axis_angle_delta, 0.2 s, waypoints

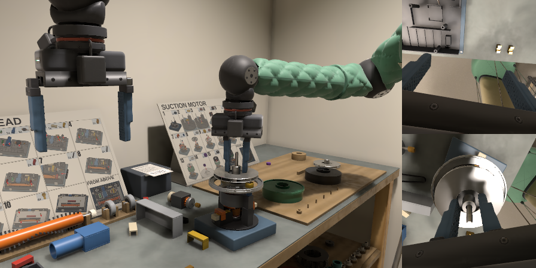R 531 33 983, 0 0 -100, -79 -62 0, 29. L 456 407 1106, 0 0 -100, 0 -100 0, 110. Base. Camera -29 580 1204, 77 -61 -18, -62 -79 1

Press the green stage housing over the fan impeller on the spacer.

right position: 0.1 0.0 1.2; rotation: 0.85 -0.53 -0.04 0.1
left position: 0.0 0.0 0.0
